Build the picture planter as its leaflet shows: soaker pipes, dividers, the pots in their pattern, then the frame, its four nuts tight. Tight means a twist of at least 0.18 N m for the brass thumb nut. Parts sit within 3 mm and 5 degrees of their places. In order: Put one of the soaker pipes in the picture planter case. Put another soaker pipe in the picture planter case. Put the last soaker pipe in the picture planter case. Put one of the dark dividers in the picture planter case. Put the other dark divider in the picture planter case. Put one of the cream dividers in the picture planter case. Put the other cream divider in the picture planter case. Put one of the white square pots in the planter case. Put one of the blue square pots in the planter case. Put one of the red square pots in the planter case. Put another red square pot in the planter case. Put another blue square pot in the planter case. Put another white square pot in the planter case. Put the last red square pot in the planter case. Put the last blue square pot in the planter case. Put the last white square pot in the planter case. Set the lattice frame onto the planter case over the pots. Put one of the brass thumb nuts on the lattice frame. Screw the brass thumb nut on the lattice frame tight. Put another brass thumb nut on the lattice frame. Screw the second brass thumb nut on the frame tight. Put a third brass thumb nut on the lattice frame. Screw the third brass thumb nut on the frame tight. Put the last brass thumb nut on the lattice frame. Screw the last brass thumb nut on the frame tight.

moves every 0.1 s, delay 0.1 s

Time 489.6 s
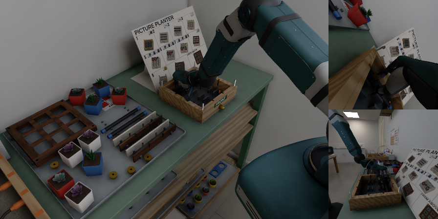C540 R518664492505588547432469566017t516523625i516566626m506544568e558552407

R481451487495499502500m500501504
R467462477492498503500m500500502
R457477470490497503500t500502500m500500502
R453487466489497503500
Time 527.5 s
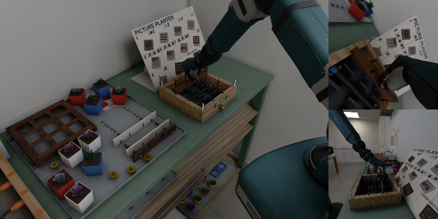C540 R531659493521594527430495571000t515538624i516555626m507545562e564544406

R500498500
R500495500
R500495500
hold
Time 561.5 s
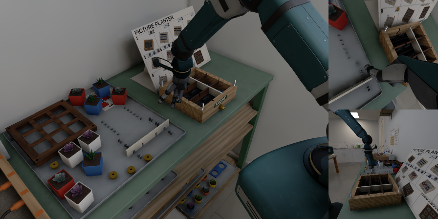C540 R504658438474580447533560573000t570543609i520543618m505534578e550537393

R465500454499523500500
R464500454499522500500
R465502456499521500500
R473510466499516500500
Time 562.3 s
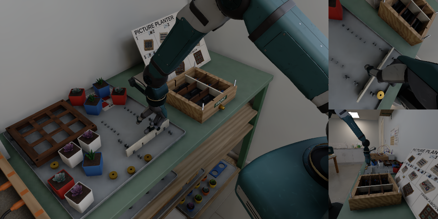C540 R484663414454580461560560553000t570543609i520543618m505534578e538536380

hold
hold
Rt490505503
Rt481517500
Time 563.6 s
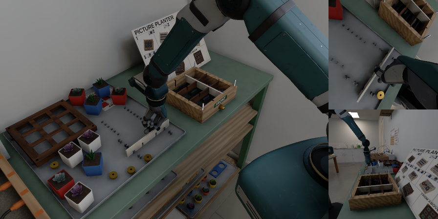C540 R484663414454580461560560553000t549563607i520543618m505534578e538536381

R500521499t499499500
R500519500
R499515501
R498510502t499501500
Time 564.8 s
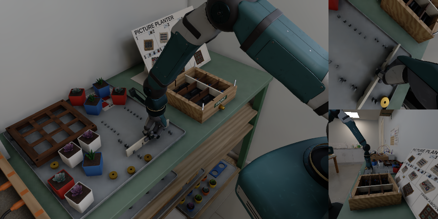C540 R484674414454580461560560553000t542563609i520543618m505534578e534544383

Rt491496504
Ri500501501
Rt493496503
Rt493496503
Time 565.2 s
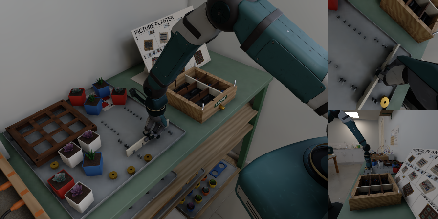C540 R484674414454580461560560552000t541562609i520543618m505534578e534544383

hold
hold
R500488501
R500474501
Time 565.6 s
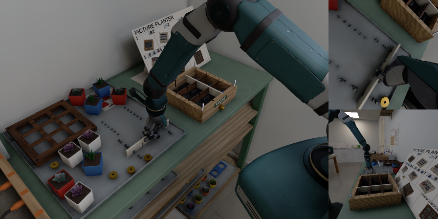C540 R484672414454580461560560552000t541561609i520543618m505534578e534543383

R500459500
R501452501499499499500
R505449508500496499500
R513453517500491500500
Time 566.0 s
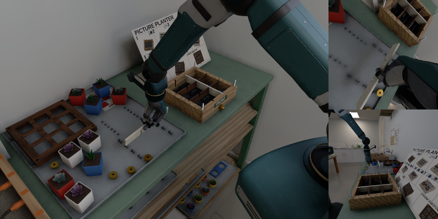C540 R485653415455580460559560554000t540560610i520544619m505534578e541531378

R523468529501483501500
R530485540501477501500
R533496544501474500500
R533500544501474500500
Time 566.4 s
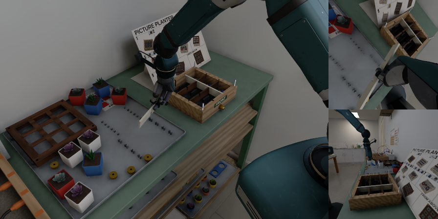C540 R495645427466580451544560567000t540560610i520544619m505534578e548528381

R533500543502473500500
R533500542502473500500
R532500542503473500500
R532500541503473500500
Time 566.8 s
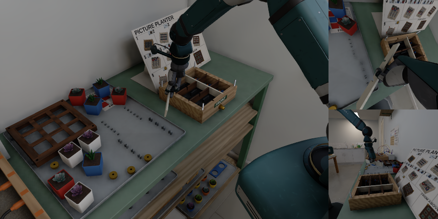C540 R509645445486581443515558580000t540560610i520544619m505534578e554532391

R532500541503472500500
R532500541503471499500
R532500541502471499500
R531500540503471498500
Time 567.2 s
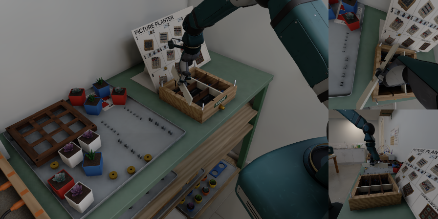C540 R525645465513584447478555581000t540560610i520544619m505534578e561540401

R531504539503471498500
R529510535503473498500
R520520524502482499500
R509526511501491499500
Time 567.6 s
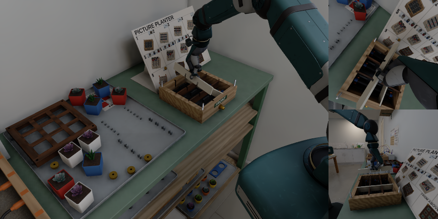C540 R537649479532585458452553570000t540560610i520544619m505534578e564550409

R502519502
R500508500
hold
hold
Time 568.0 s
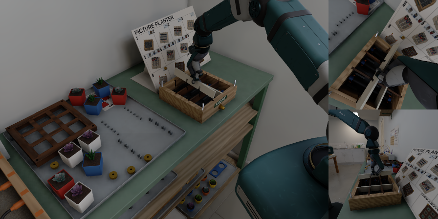C540 R537654480534585459450553568000t540560610i520544619m505534578e564553410

R500504500499500500500
R500508499498499499500
R500509499
R500506500
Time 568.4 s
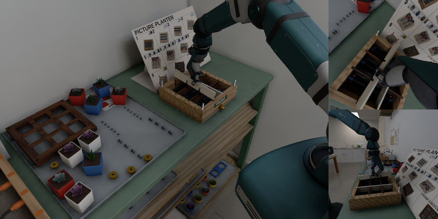C540 R537657480535584457450555567000t540560610i520544619m505534578e564556411

R500504500
R500503499
R500503500
R501502501
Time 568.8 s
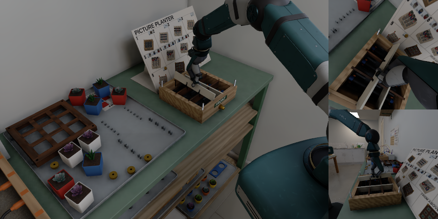C540 R537658480535584457450555567000t540560610i520544619m505534578e564557412

R501502500
R501502499
hold
hold
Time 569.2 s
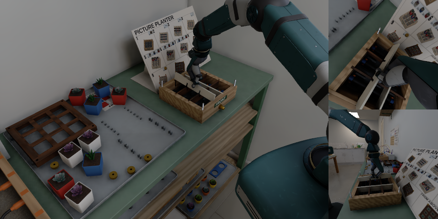C540 R538659479535584457450555567000t540560610i520544619m505534578e564557412

hold
R500501500498500499500
R499501501497499499500
R499502501497499499500
hold
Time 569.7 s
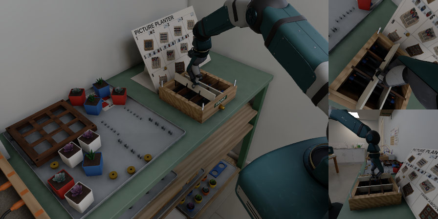C540 R537659480536582456450557566000t540560610i520544619m505534578e564559412

R500501500499500499500
R500501500498500499500
R500502501
R501502501499501500500
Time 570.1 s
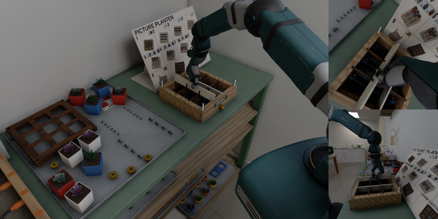C540 R537660480537580453451559564000t540560610i520544619m505534578e563562413

R501501500499500500500
R500500500
hold
R500500500500500500500
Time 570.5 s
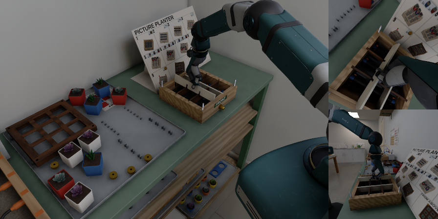C540 R537660480537580452451560563000t540560610i520544619m505534578e563563413

hold
hold
R499504499
R499508498
R499512499
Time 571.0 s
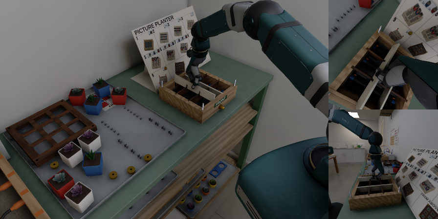C540 R537661480537580452451560563000t540560610i520544618m505534578e563563414

R500515499
R501518499
R502518499
R502512500
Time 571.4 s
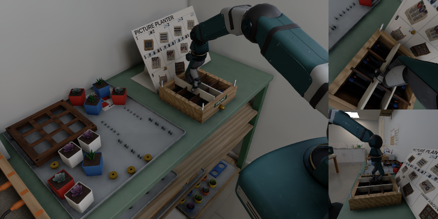C540 R536666479537580453451560563000t541557611i520543618m505534578e562567414

hold
hold
R501502500
R500502500501500500500
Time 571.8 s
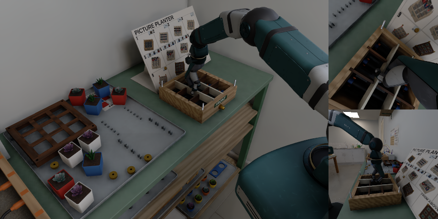C540 R536667479537580453451560563000t541558611i520544618m505534578e562568414

R500504500503500501500
R501505500503500501500
R501504500502500501500
hold
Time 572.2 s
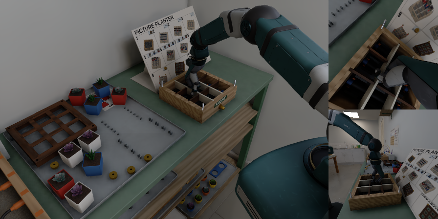C540 R536669479536582455450558565000t541557611i520544618m505534578e562566414

hold
hold
R501502500
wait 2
Rt511481507i501500499
Rt512471509m501500501
Rt509469509i501500498
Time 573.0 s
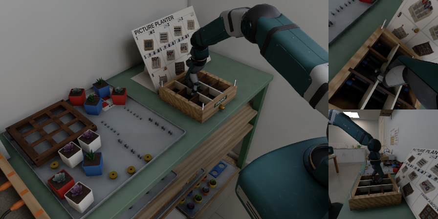C540 R536669479536582456450557565000t545550615i520543618m505534577e562566414

Rt510484502m501500502
Rt511502497i500501501m500500502
Rt512504495i500503503
Rt511505494i499502503m499501501
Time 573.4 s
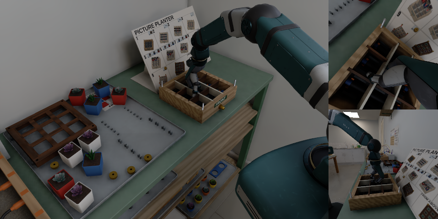C540 R537669480535582456450557566000t556535618i521542616m506533579e562566414

Rt510505493i499501502m498502500
Rt508503495m498502499
Ri500499500m499502499
Rt501500499i500499499m500502499
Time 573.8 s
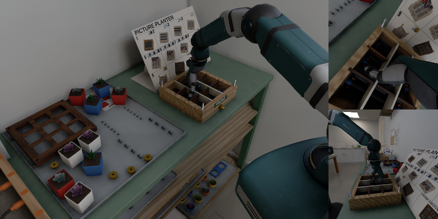C540 R537669479536582456450557566000t570541611i520544619m505534578e562566414

Rm501501500
R499499500i501499498m502500501
R499490501m503498503
R500479501i501499498m503498504
R500473499m501498502
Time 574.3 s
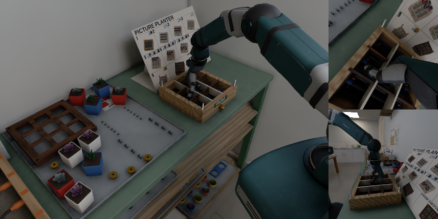C540 R536668479536582456450557565000t571541610i521543618m506535578e562565414

R500474499m499500499
R500483500i500501501m498501498
hold
hold
